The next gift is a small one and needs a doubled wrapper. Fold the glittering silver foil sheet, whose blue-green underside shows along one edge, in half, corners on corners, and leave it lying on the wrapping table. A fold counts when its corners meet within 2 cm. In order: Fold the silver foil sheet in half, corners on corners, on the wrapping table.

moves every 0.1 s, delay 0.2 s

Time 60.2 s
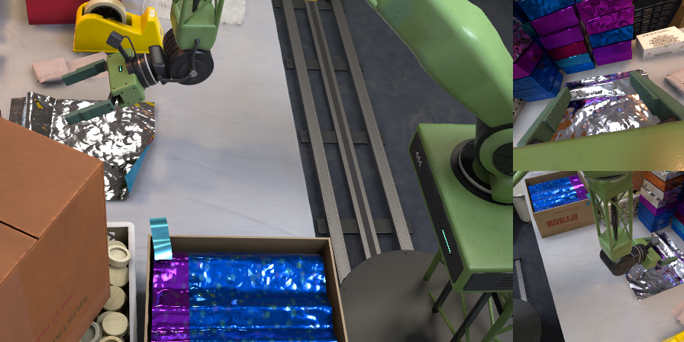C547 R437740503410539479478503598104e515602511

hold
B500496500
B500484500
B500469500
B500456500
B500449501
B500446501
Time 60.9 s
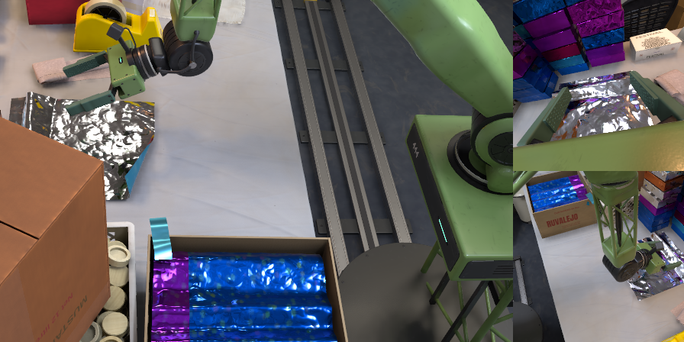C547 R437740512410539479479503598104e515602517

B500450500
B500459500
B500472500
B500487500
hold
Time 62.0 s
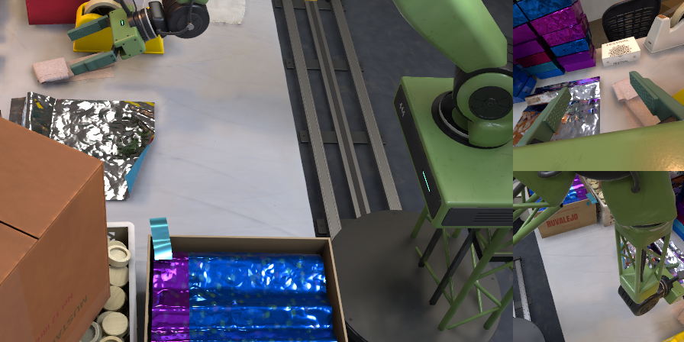C547 R434740539410539479478503598104e512602547

R511505481501489498460
R515507476501486498460
R518509472501484498460
R520510470501482498469
R521510470501481498500
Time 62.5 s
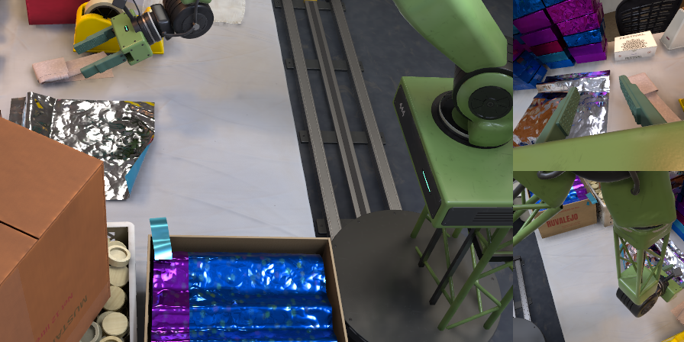C547 R439742531415541467464502593061e512602547

R521510472501481498500
R521509475501481497500
R521509476502481497500
R521509478502481498500
R521510478501481498500
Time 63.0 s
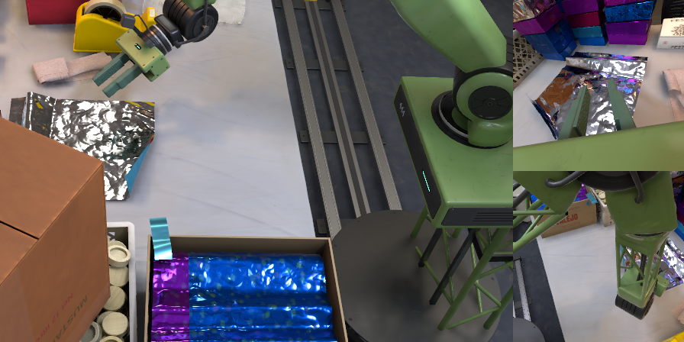C547 R450747517432545442436502577030e510605549

R522510481501481497500
R522511482501481497500
R521511485501481498500
R520511487502481497500
R520510489502481497500
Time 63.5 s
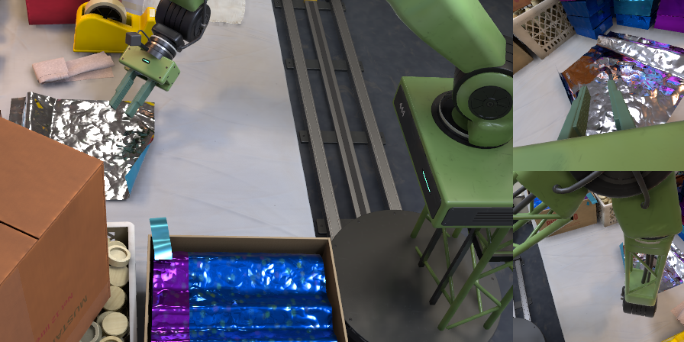C547 R462753506457549424414503550030e508608549

R520510490501481498500
R518511492501483498500
R516509494501486498500
R512507495501490498500
R508505498501493499500
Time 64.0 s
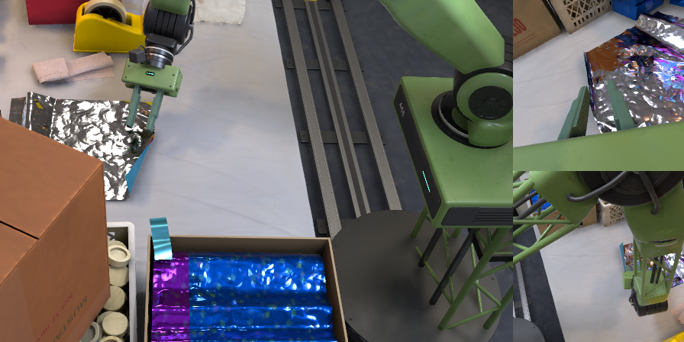C547 R473758501487553416402505519030e504612548

R504502499
hold
hold
hold
R500503494
R500507488
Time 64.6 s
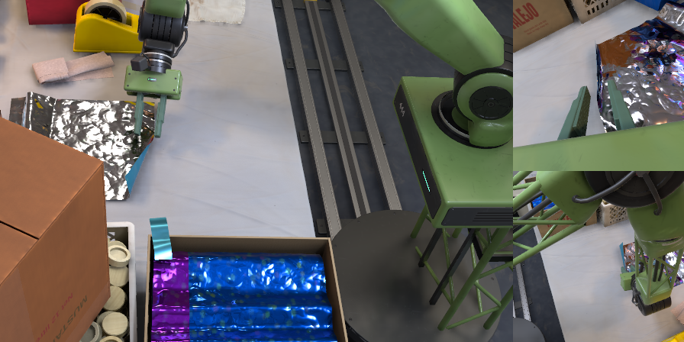C547 R477761499497554416401507508030e503614547

R499510484
R499510483
R499509484
R499507488
R500504494
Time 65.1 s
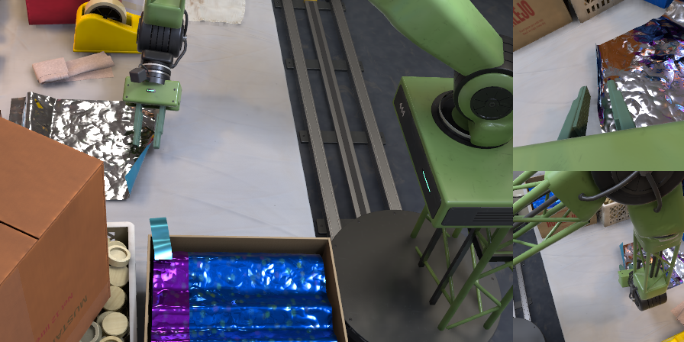C547 R477764493497554416401507508030e500617542

hold
hold
hold
hold
hold
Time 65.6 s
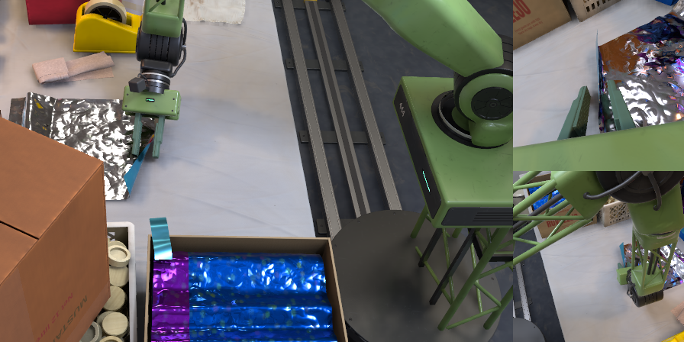C547 R477766490497554416401507508030e498618540

R499500500500500500470
hold
R500500500
hold
hold
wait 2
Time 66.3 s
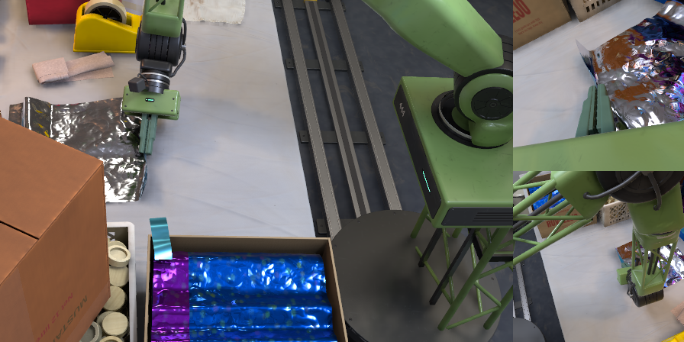C547 R477766490497554416401507508002e498618540

hold
hold
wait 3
R507497501500501499500
R515494502499502497500
R522489503499504495500
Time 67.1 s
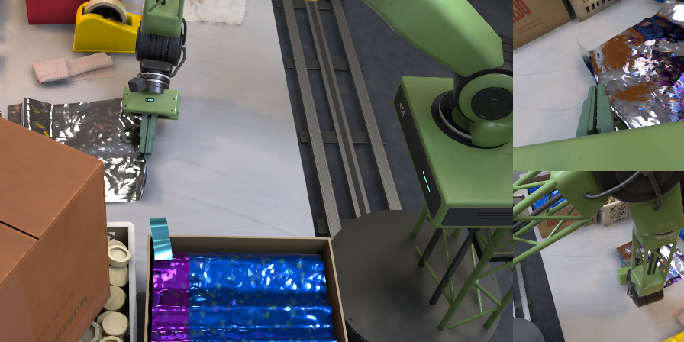C547 R477766490497554416401507508001e498618540

R527487503500505493500
R531483503500504489500
R530480503499502486500
R528479503498501485500
R525479503498500486500
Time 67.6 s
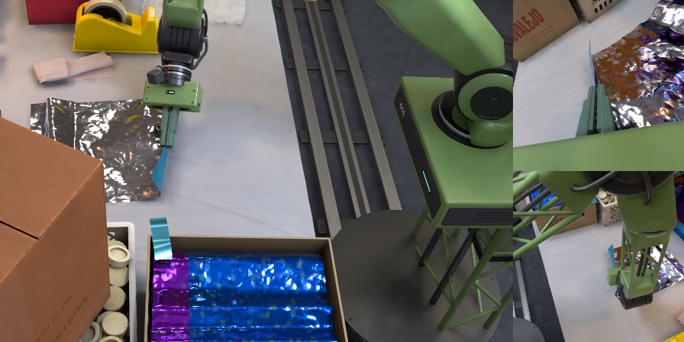C547 R488760492497554416403518515001e504611542

R519484502499500489500
R512489501500500492500
R506494500500500495500
R502498500
hold
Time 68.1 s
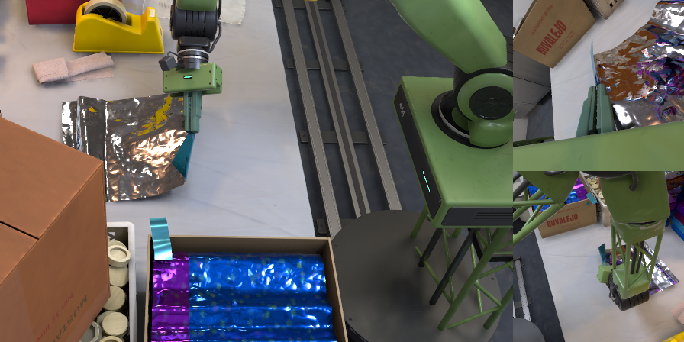C547 R500751494507553415409539517001e510603544

hold
hold
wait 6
R498495500501500496500
R495490500502499492500
R493485500503498488500
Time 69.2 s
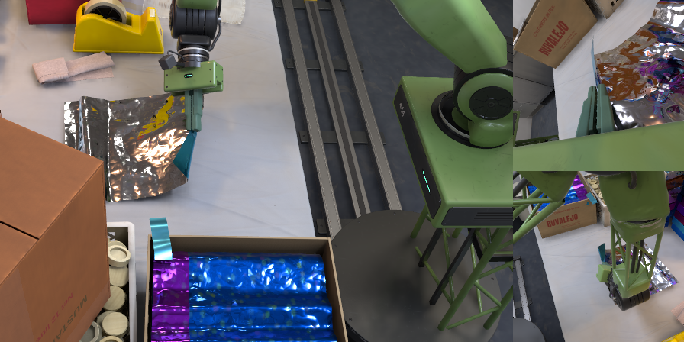C547 R500750494508552415410540516001e511602544

R490483500504498486500
R490481500505498485500
R491482500505498485500
R493486500504499488500
R495490499502499491500
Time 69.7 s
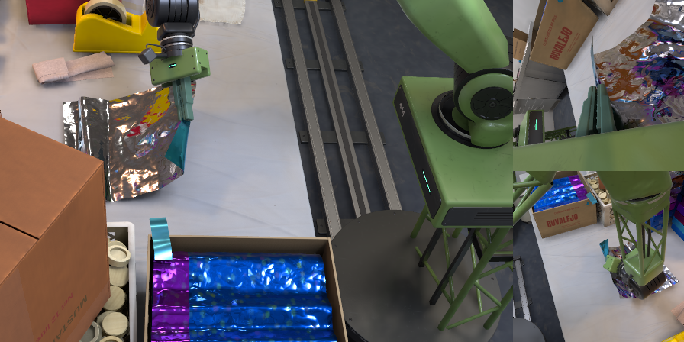C547 R496742493522555419420558518001e515597538

R497495500
R499499500500500498500
R500500500
hold
hold
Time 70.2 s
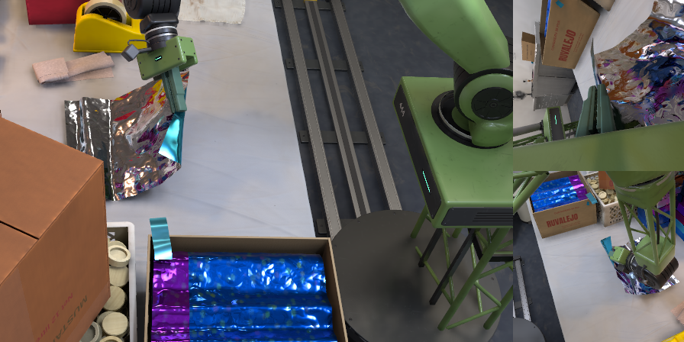C547 R494738493531555422428567519001e515595535

hold
hold
hold
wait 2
R499495500501500497500
R498490500501500493500
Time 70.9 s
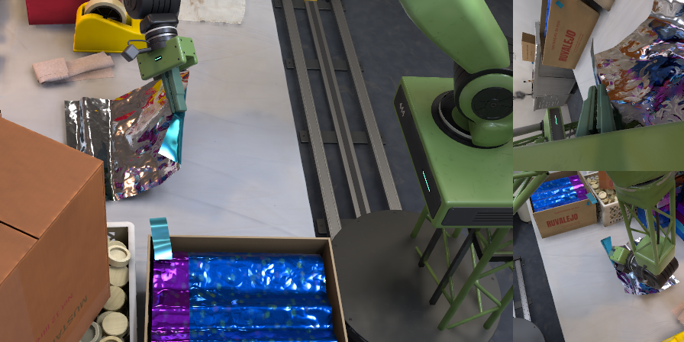C547 R494738493531555422429567519001e515595535

R496485500501499489500
R494483500500499486500
R493482499501499484500
R492483499501499483500
R490486498501499483500
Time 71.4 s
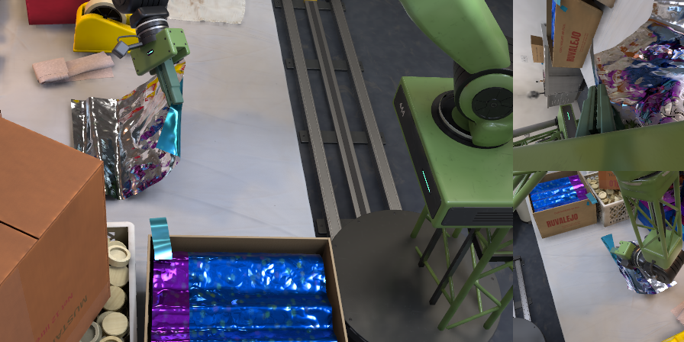C547 R492732493539551424439577520001e516595534

R487490499500500483500
R483492499500500483500
R479493499500499484500
R476494498500499485500
R476496498501499485500
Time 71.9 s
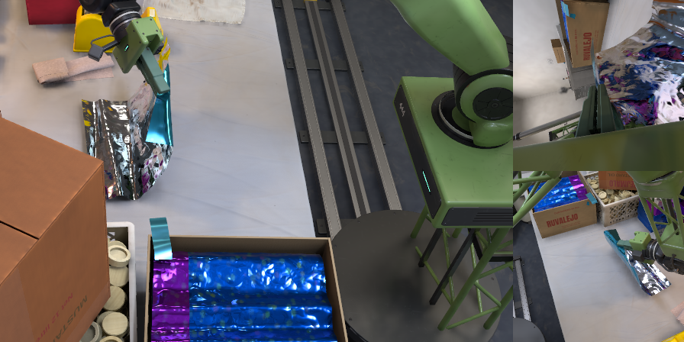C547 R486725493554539426465591522001e510601532

R480498499500499488500
R486499499500499492500
R493499499
R498500499
hold
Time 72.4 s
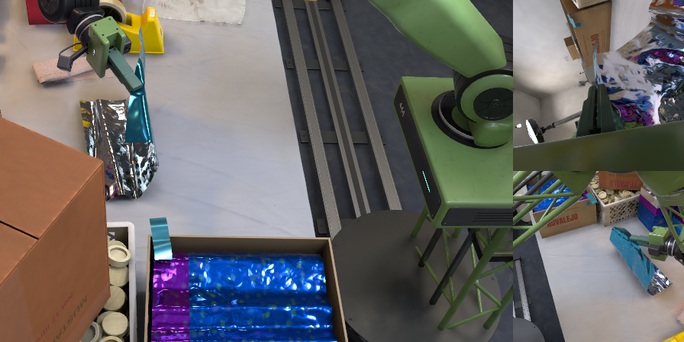C547 R475723492564526428487596524001e501612529

hold
hold
hold
hold
hold
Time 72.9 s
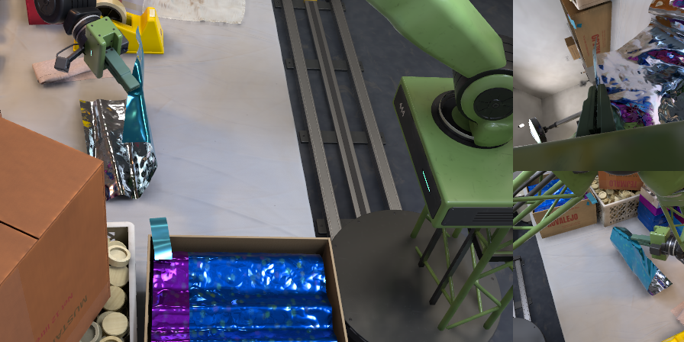C547 R474723491564526428487596524001e501612529

R493496499499500503500
R486492498499499507500
R481492497498498511500
R478496496498497514500
R479499497498498513500
R483499497498499511500
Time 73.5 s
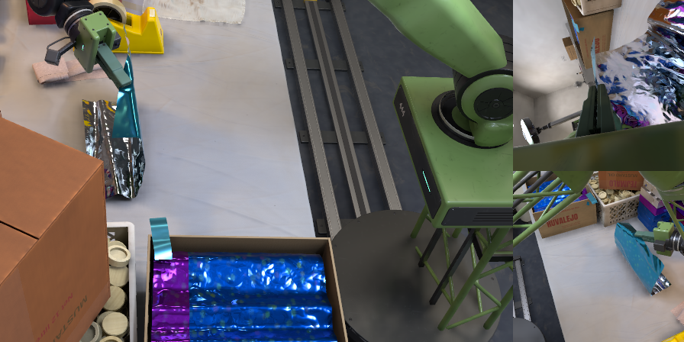C547 R468720490562532428475595521001e502611528

R491500498499499506500
R497500499
hold
hold
hold
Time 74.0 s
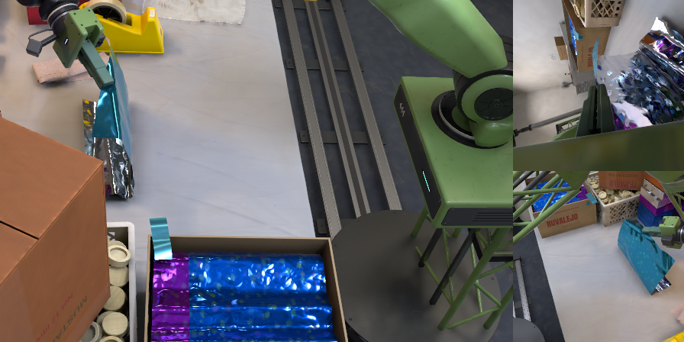C547 R462720489559538429462591518001e502610527

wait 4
R498504500499499506500
R496508500498497511500
R496509500499496513500
R496508500499496511500
R498503500499498507500
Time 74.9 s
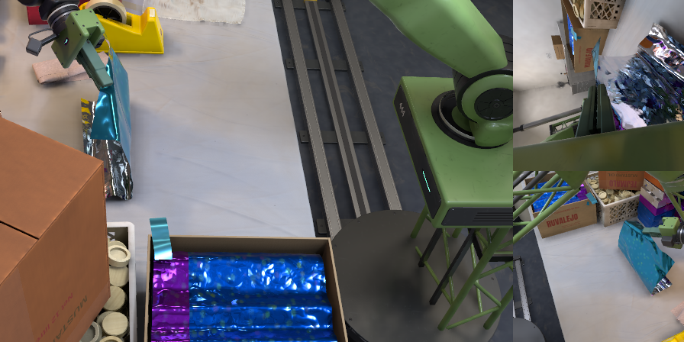C547 R462722489558541429455588515001e502610526

hold
hold
hold
hold
hold
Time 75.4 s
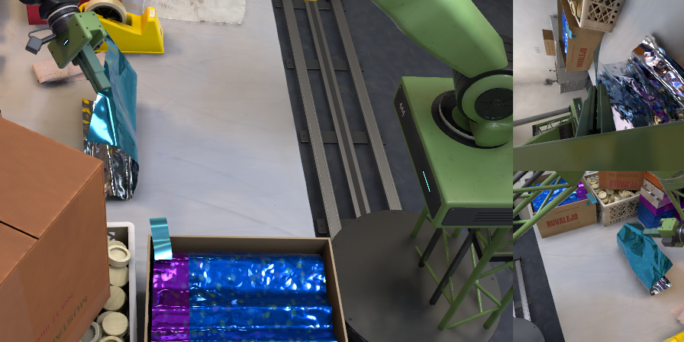C547 R460724489555547431445583512001e503609526

hold
R493501499501501496500
R486501498502501492500
R480502498502502489500
R479501498501502487500
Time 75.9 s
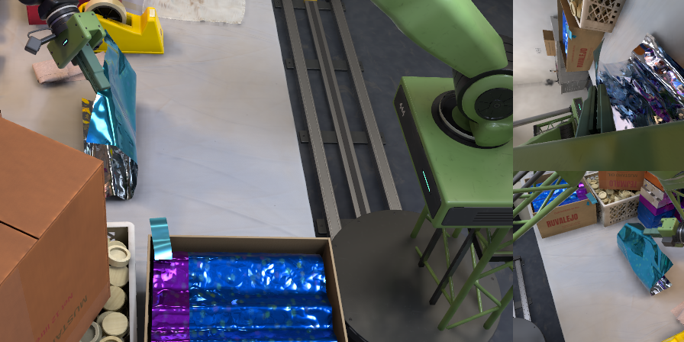C547 R460724489556546431447584513001e502610526

R481502498501502488500
R485502498501502491500
R492500499
hold
hold
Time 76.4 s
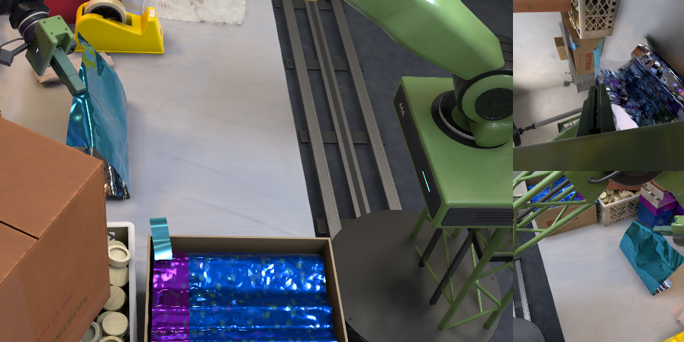C547 R450724487562537431466592518001e494622525

hold
R500500500500500499500
hold
hold
hold
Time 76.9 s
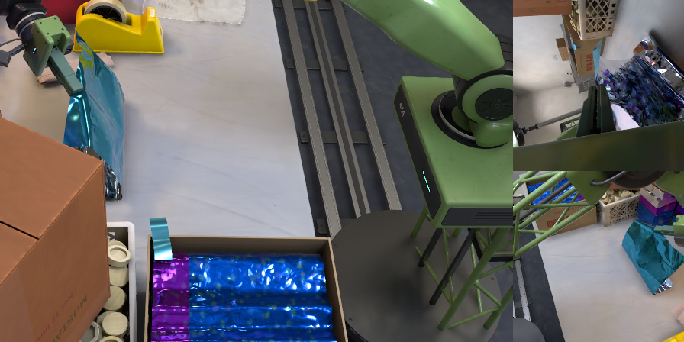C547 R449725487562536430467593518001e494623525

R499501500499498505500
R497503500498497511500
R496503500498496514500
R496504500497496514500
R496504500497496514500
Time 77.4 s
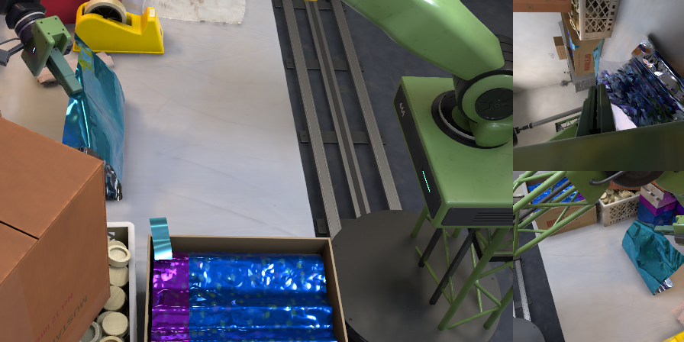C547 R448725487561539431460590516001e494622524

R496504500497496515500
R495503500497496515500
R495504500498496515500
R496504500498496513500
R497502499498497511500
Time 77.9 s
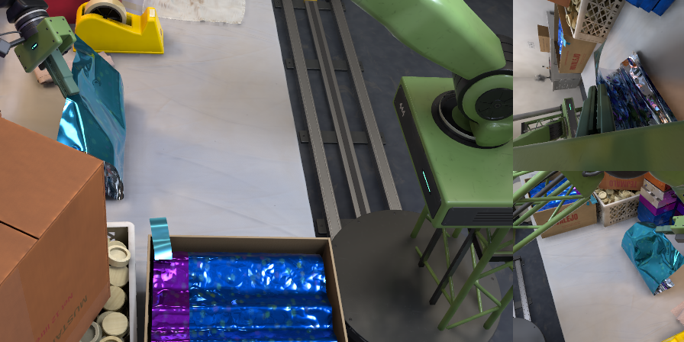C547 R446727487554550432436577506001e497618524

R498502500499498506500
hold
hold
hold
hold
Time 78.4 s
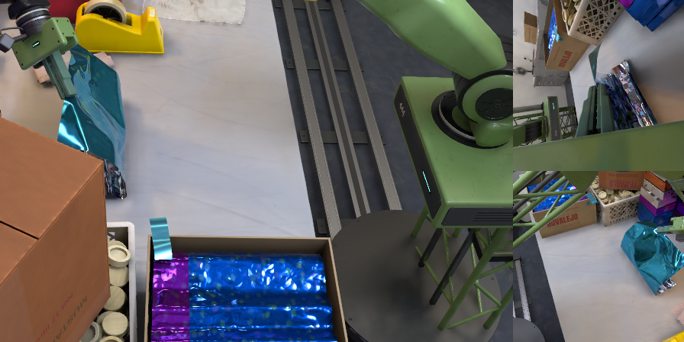C547 R445728487549556433425566501001e499615523

hold
hold
hold
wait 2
R501500500501501495500
R503500500502502490500
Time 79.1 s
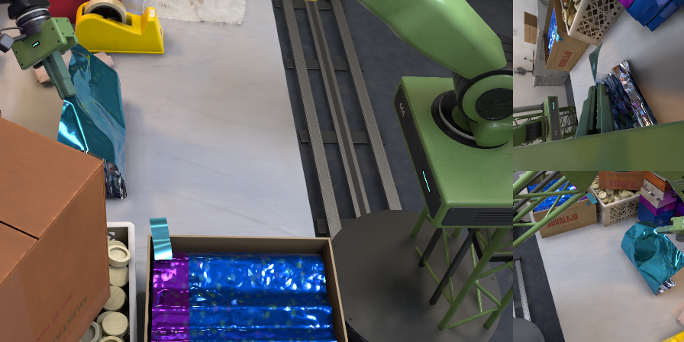C547 R445728487549556433425567501001e499615523

R504500500502503486500
R505499500503504484500
R504499500503504483500
R503499500503503483500
R503500500503503483500
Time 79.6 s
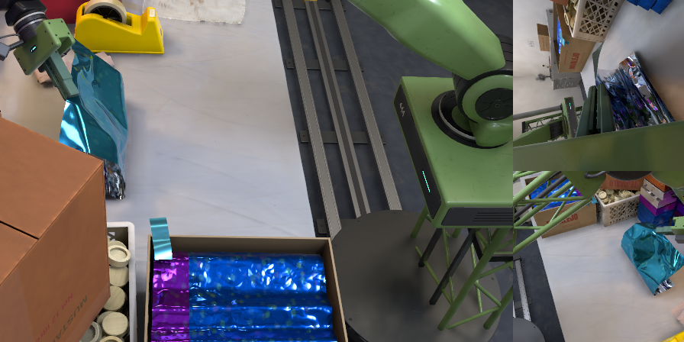C547 R446728487557548433442581508001e496619524

R502501500503503484500
R501503500503503484500
R501508500502503484500
R501511500501502487500
R500511500501501492500
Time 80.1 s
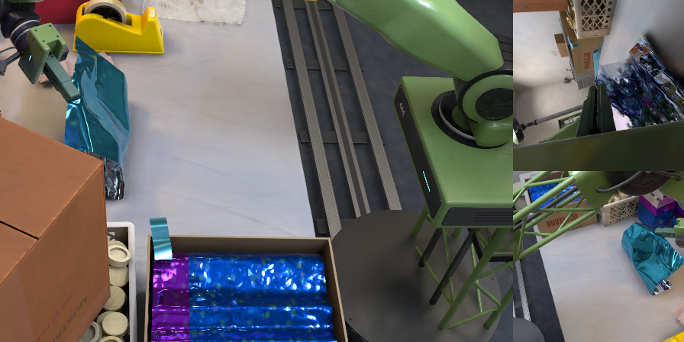C547 R448729487566534433469594517001e491628524

R500507500501500496500
hold
hold
R500501499
hold
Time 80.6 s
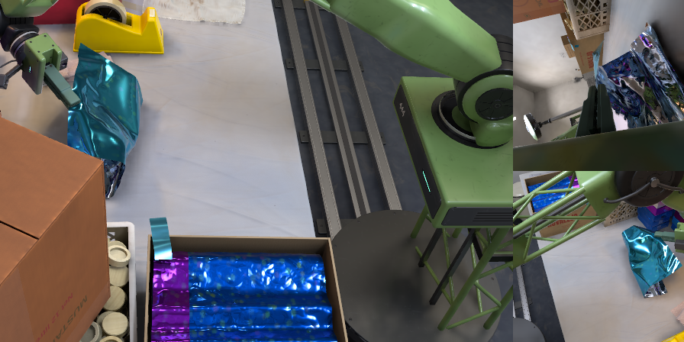C547 R448732487568528432480596519001e487634524

hold
hold
hold
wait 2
R499494502500503503500
R498488505499505506500
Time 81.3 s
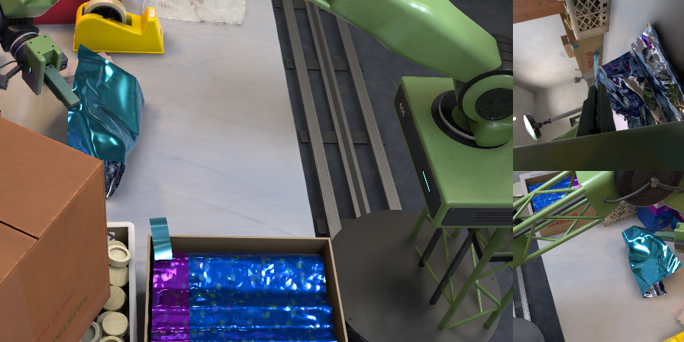C547 R448733487568528432479596519001e487634524

R496484509499506510500
R492487509499508512500
R490493509499509510500
R486500508500508508500
R486507506500506504500
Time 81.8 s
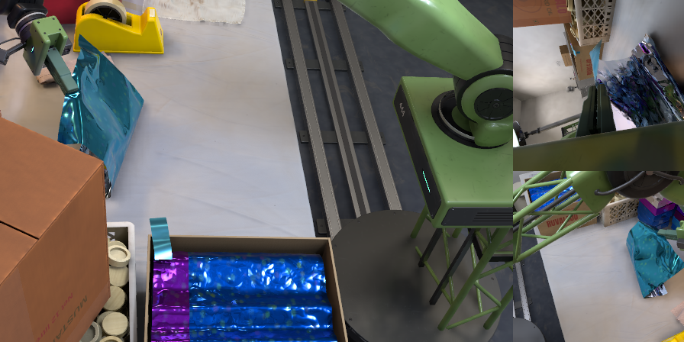C547 R445726491554536424466592520001e493624530

R489507504500504501500
R493505502500502500500
R497502500
hold
hold
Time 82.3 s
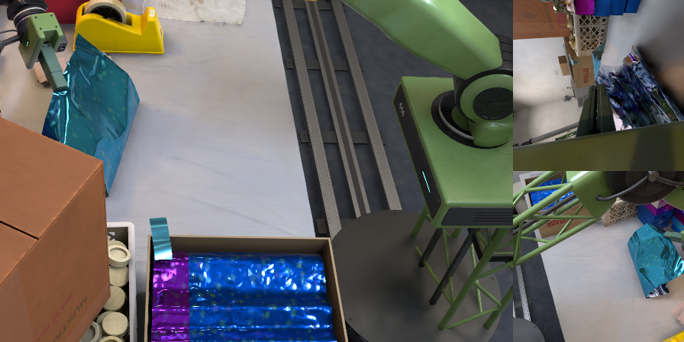C547 R440729493548538421464591522001e493626532

hold
hold
hold
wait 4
R503501500500500503524
R506502499501500506500
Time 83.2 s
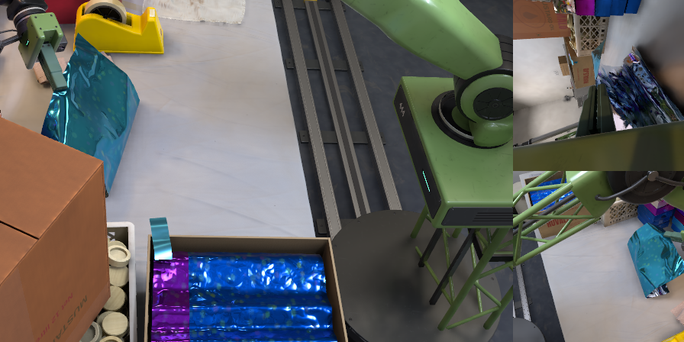C547 R440729493548538421464591522001e493626532

R507501499501500507500
R505501499501500506500
R503501500501500504500
hold
hold
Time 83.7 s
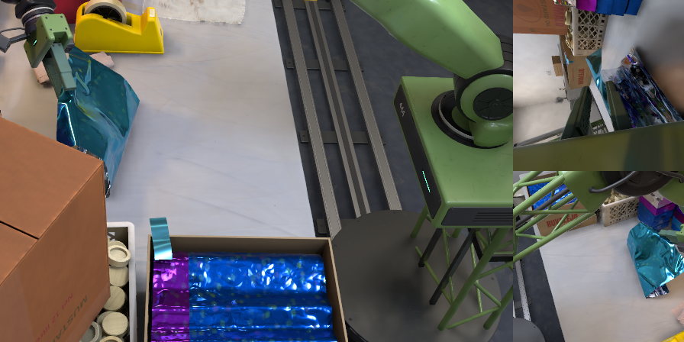C547 R442730492544543421456587523026e495621532

hold
hold
hold
hold
hold
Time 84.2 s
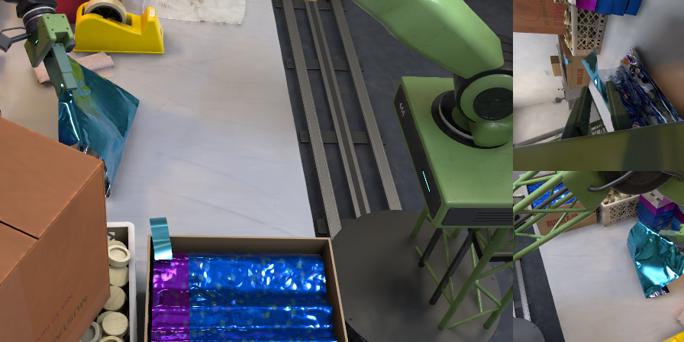C547 R442730492543544421455586523026e496620532

hold
hold
hold
R502500500503496502522
R504500501506492504500
R506500502508489506500
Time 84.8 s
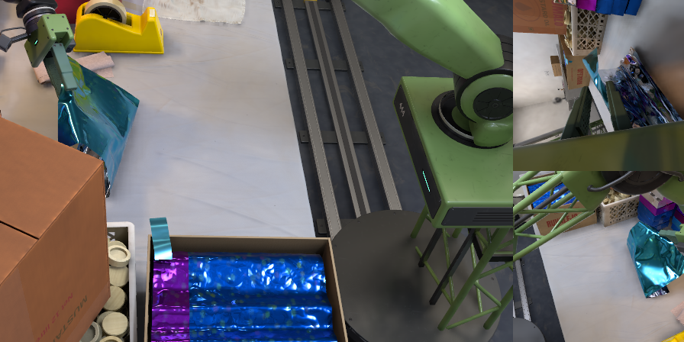C547 R442730492544544422455586523026e496620532

R506501504508487506500
R506501503509487507500
R506502503509487507500
R507501503509487507500
R505503505509487506500
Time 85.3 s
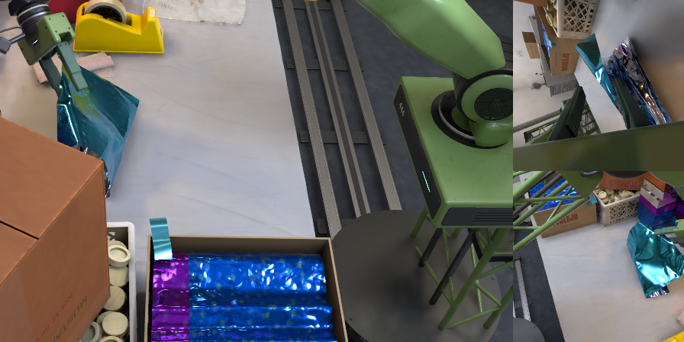C547 R446730494553561442438575523048e499615524

R505502505509486506500
R504503505509486507500
R504504505509487507500
R504506506509487507500
R504507505509487506500
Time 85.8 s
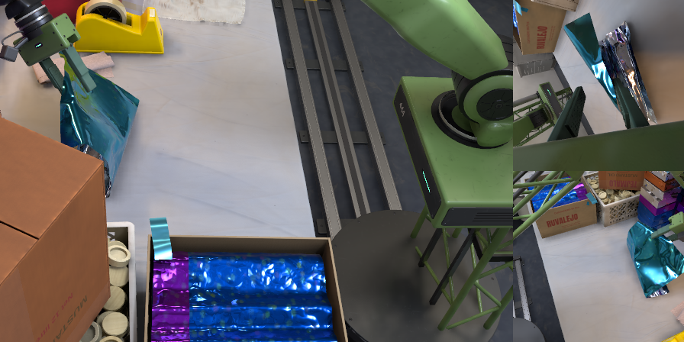C547 R448732496556575464426564518048e501611518

R504507504509487507500
R506509503509488509500
R509511503509489510500
R510511502507491509500
R508509501505493507500
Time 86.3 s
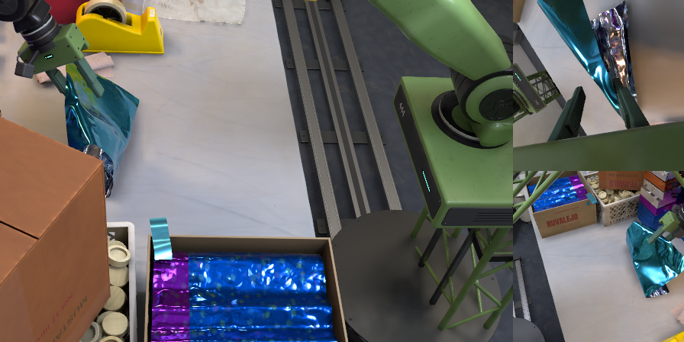C547 R451736499550586489414551508048e505605510

R505506501503496504500
hold
R500500500
hold
hold
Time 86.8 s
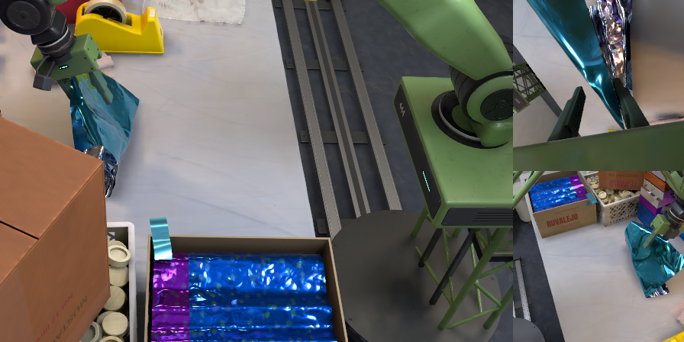C547 R454740499542591498409542504048e509601505

hold
R504502499501501504500
R509504499501501507500
R512503499501501509500
R509503499500501508500
R506501499500501504500
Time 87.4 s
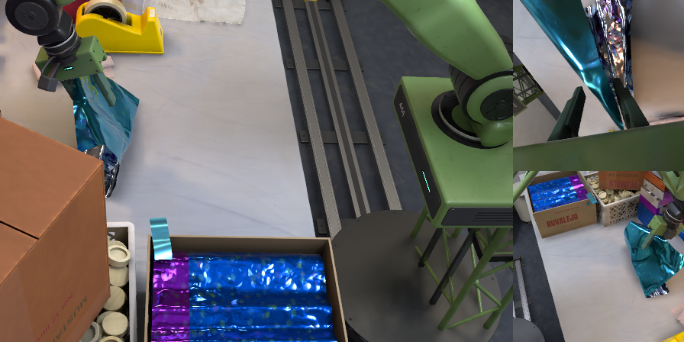C547 R456740499538593498407538505048e511598505

hold
hold
hold
hold
hold
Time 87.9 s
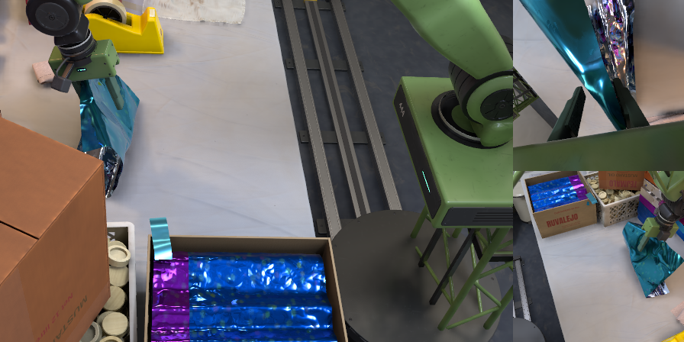C547 R458741499531595498405531506048e515594505

R500500500500500501460
R500500500500500501460
R500500500500500500460
R500500500500500500463
hold
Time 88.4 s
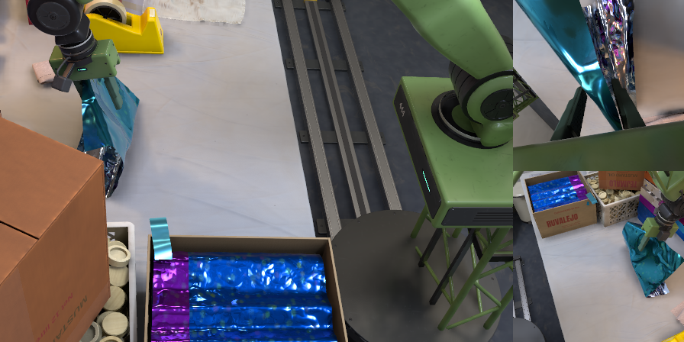C547 R458741499530595498405530506037e515594505

hold
hold
hold
hold
hold
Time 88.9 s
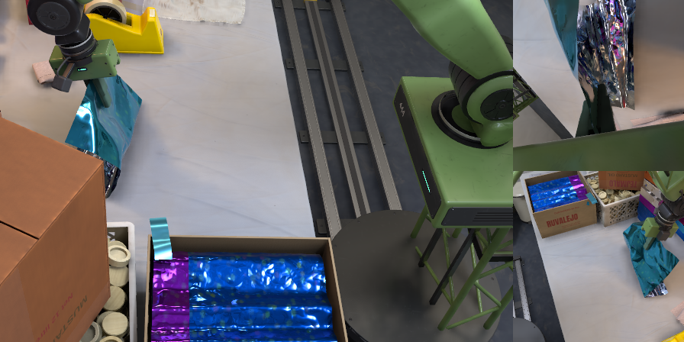C547 R458741499530595498405530506002e515594505

hold
hold
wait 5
R502499500500502504500
R504498499500504508500
R506496499500505511500
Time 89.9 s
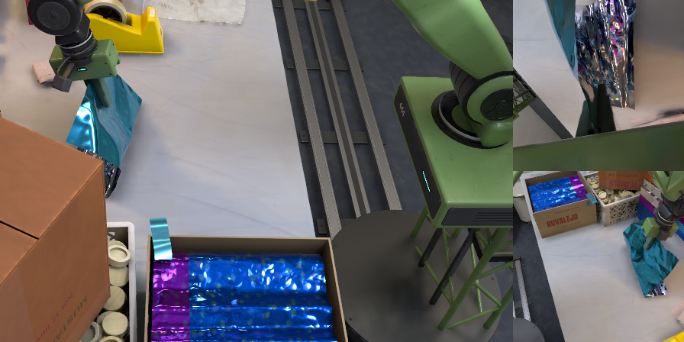C547 R458741499530595498405530506002e515594505

R505497498500506512500
R506497499500506511500
R505497499500504509500
hold
hold
